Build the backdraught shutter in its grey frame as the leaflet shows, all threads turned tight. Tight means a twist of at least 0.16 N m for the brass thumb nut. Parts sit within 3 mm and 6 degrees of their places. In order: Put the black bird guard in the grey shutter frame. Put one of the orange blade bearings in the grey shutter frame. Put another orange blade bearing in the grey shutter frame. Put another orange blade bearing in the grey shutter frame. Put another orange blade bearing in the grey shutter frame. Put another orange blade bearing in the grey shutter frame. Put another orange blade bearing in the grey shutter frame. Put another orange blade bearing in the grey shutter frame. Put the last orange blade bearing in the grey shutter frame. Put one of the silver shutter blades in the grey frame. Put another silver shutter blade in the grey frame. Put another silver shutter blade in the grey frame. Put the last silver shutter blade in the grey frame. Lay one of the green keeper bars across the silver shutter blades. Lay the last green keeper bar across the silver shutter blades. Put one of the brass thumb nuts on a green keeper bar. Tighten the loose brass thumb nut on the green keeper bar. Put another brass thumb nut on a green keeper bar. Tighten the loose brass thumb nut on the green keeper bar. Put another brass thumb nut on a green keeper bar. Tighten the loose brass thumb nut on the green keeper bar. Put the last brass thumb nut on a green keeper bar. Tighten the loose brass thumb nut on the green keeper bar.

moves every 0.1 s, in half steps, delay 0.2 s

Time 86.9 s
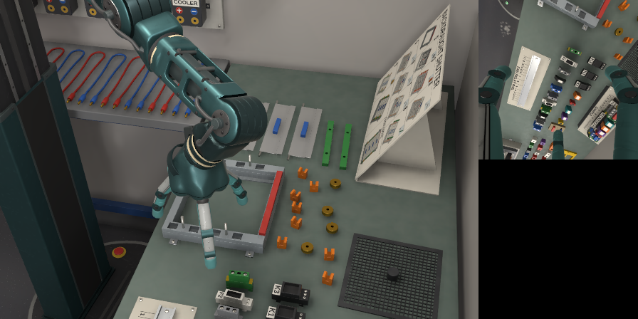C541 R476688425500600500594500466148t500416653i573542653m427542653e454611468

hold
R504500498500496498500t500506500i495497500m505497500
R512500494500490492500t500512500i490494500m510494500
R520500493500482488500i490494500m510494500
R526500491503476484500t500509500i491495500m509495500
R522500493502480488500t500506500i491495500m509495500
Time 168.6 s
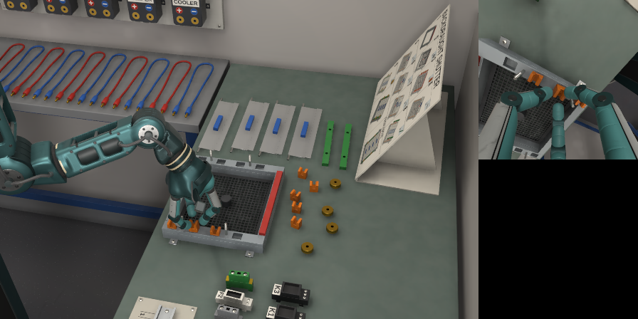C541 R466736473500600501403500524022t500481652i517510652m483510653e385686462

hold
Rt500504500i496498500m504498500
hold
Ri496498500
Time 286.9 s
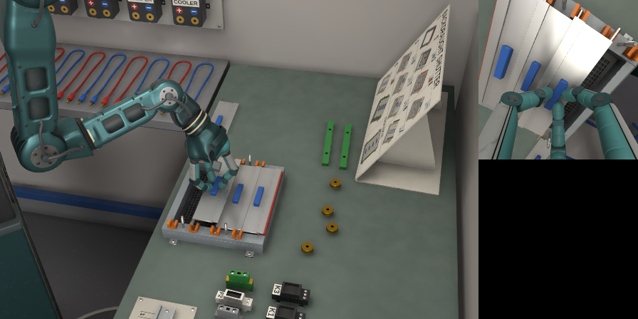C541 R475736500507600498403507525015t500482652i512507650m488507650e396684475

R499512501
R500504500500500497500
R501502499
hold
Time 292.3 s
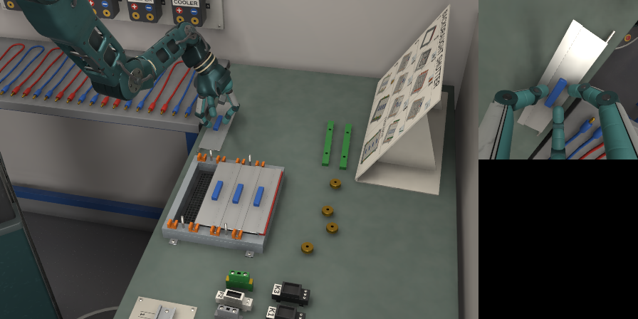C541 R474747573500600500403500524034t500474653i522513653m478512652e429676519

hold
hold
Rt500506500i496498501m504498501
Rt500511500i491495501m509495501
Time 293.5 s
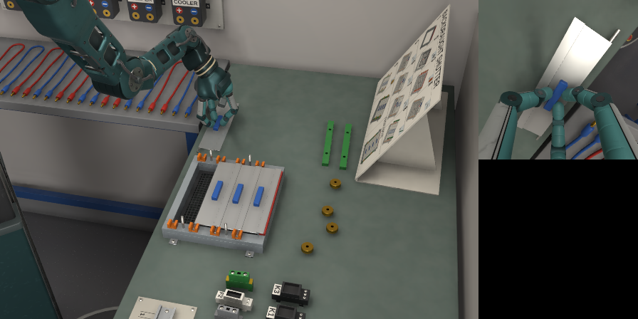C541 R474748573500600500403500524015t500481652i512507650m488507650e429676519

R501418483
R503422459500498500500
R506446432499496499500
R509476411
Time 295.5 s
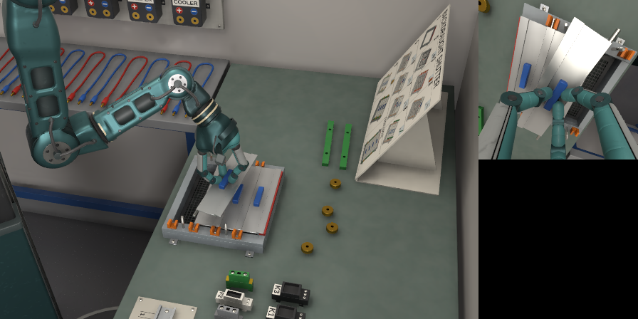C541 R481727495507600498408507540014t500481652i512507650m488507650e401685479

hold
B497500505
B488500519
R499498501 B476499539
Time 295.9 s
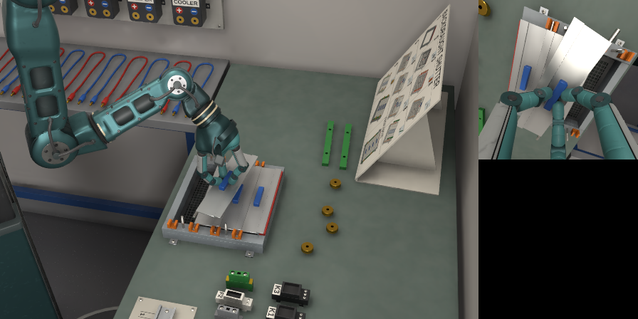C541 R481727495508600497409508540014t500481652i512507650m488507650e401685479

B469498558
B469498563
R493496498500498500500 B475498552
B486498534
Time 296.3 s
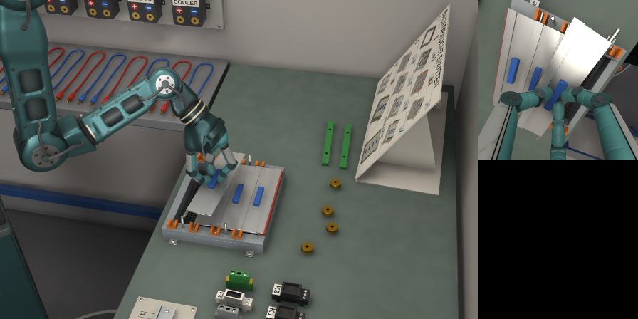C541 R473728498508600498406508534014t500481652i512507650m488507650e393685475

hold
R514506503
hold
R497498499500502500500
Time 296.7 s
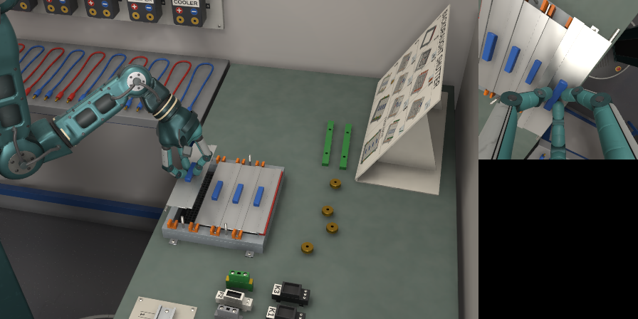C541 R462727502508600499403508523014t500481652i512507650m488507650e387685472

hold
hold
hold
hold
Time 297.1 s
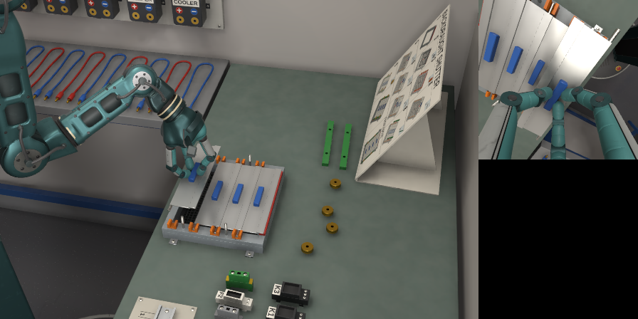C541 R463727502508600499403508524014t500481652i512507650m488507650e387685473

hold
R503518505498500497500 B500500500
R502534506498498494500
R499542503
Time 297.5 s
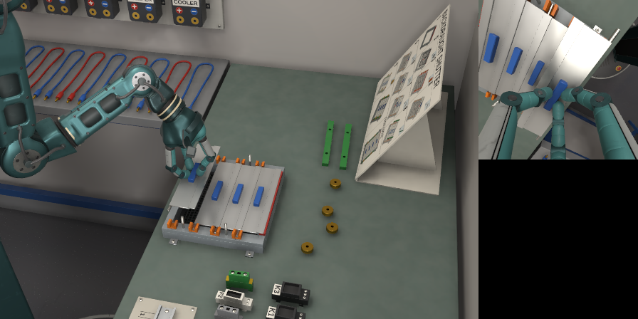C541 R463728502508600499403508524014t500481652i512507650m488507650e387685473

R499538503499500498500
R501522502
hold
hold
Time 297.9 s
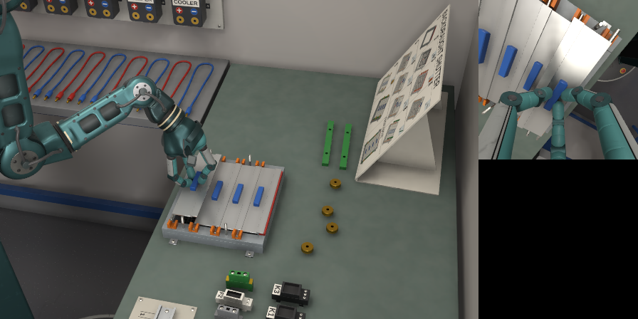C541 R464736503510599497403511524014t500481652i512507650m488507650e386685472

hold
hold
R500500500
R500504500
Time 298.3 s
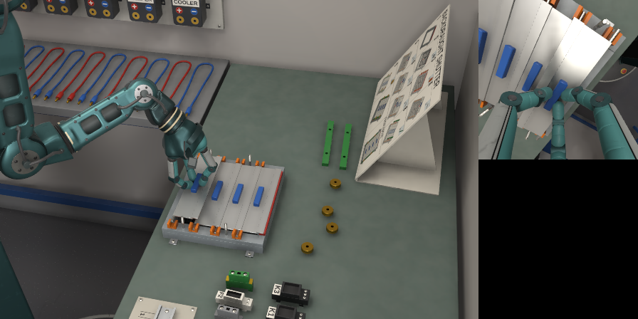C541 R464736503510599497403511524014t500481652i512507650m488507650e386685472

R499510498
R498512497
hold
R499502498
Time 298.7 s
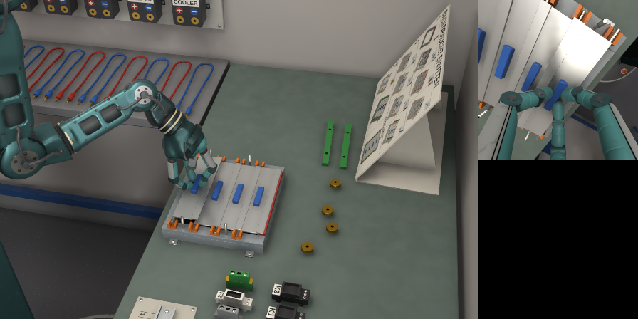C541 R464738503510599497403511524014t500481652i512507650m488507650e386685472

hold
R500502500
R501500502
R500500504
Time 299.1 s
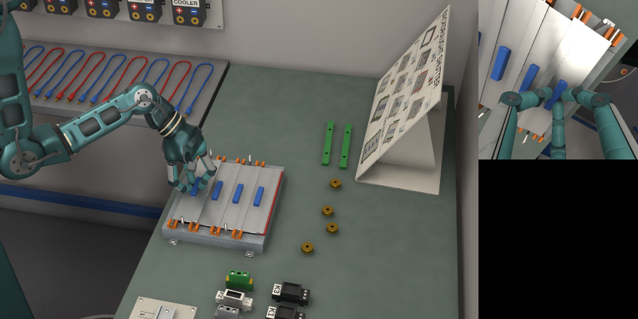C541 R463739502510599497403511524014t500481652i512507650m488507650e386685471

hold
hold
R500502500
R500504500
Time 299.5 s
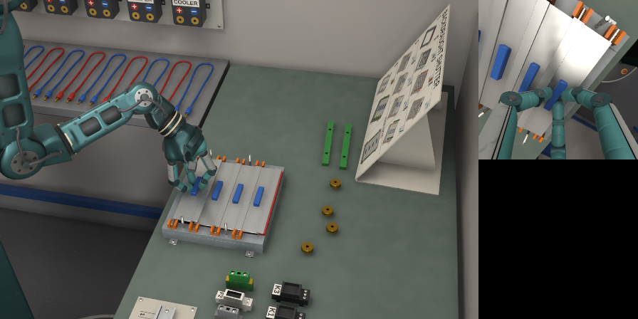C541 R464739503510599497403511524014t500481652i512507650m488507650e386685471

R501506497
hold
R500502500
hold
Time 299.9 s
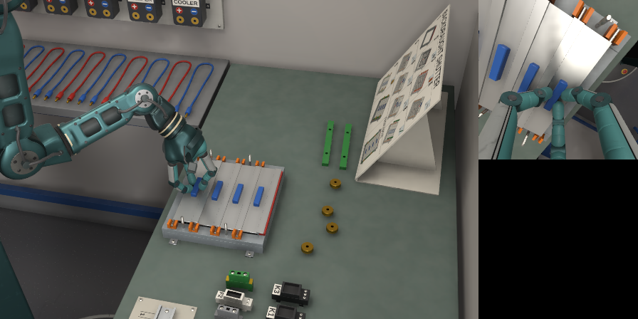C541 R464740503510599497403511524014t500481652i512507650m488507650e386685471

hold
R500500500
Rt500503499i499500500m500500499
Rt500498500i505503502m494503502
Rt500494501i509505503m491505503
Ri510506503m490506503
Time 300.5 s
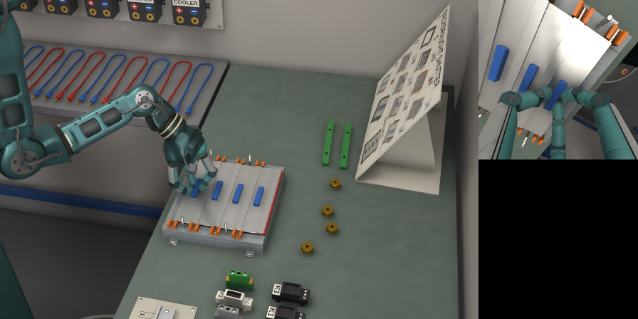C541 R464740503510599497403511524015t500481652i512507650m488507650e386685471

Rt500494500i510506502m491505502
Rt500497500i509505502m492505502
Rt500499500i508505502m493504502
R497500499t500501500i507504502
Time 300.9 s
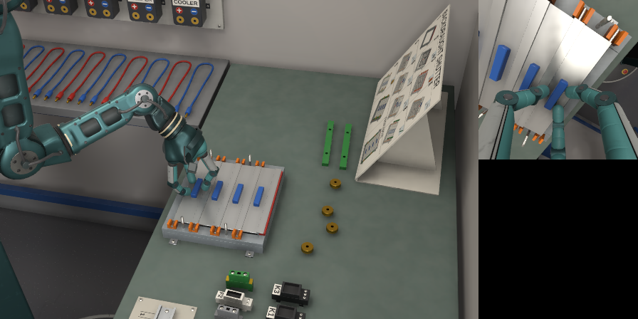C541 R464740503511599497403511524030t500475652i519511651m480511651e386685471

R497482499m495503502
R501460502500502500500
R512444519501510502500i498499500m502499500
R524442537502518503500i496498499m504498499
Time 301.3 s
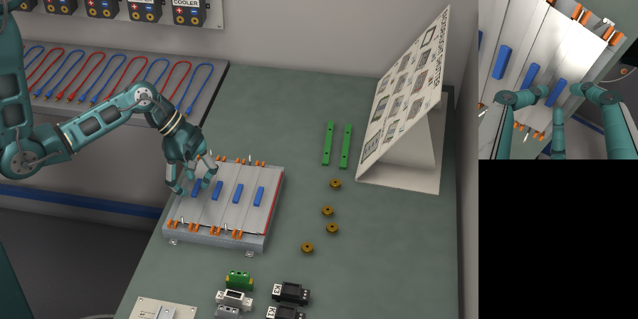C541 R464737503510599497404511524040t500475652i526515653m475515653e386685471

R534462554500526504500
R541488564500534504500i497498499
R542498566503536505500
R541500564503536505500
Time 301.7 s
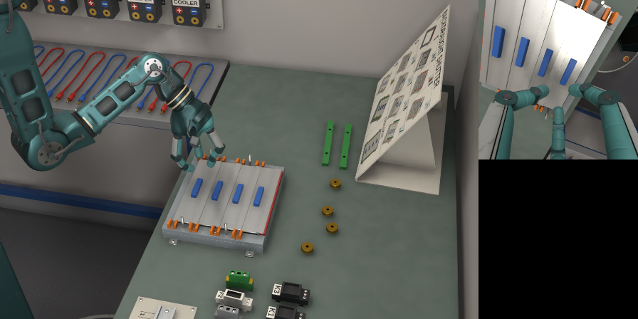C541 R469727511508600497408509539035t500475652i523513653m477513653e396686478

R539500561502536503500
R536498560502536503500
R535498558502536503500
R537500557505536504500
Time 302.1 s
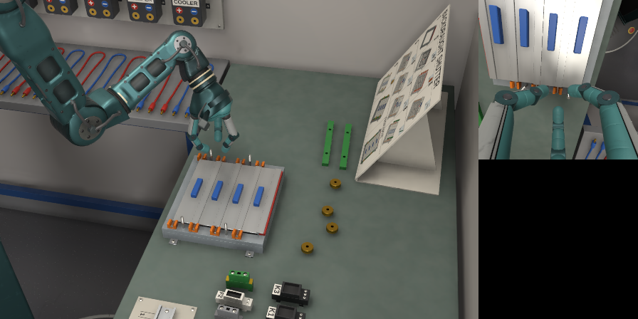C541 R478727525504600497422505563034t500475652i522513652m478513653e412683493

R536500556505536504500
R532500551504534502500
R525500539503526501500
R516500525503518501500
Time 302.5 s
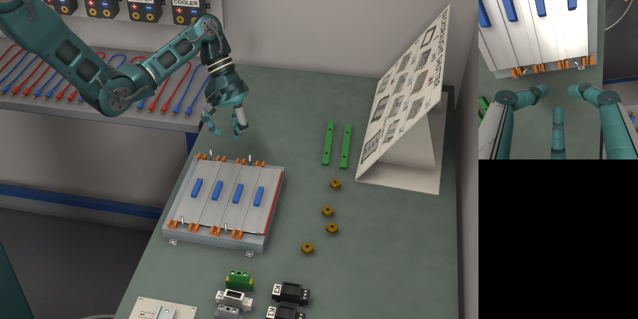C541 R485727538501600499442501582034t500475652i522513652m478513653e425676506

R508498512
R502498503
hold
hold
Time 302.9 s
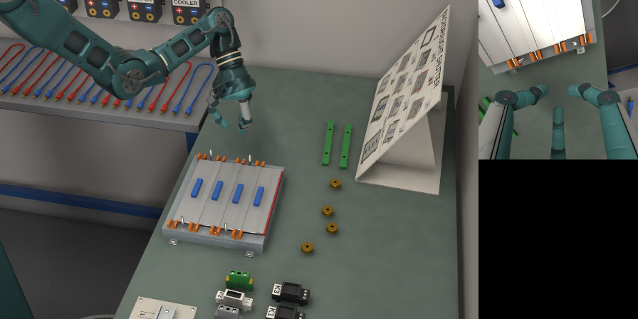C541 R488727543500600500452500588034t500475652i522513652m478513653e432670512

B503500498
B513500494
B527500487
B540499481
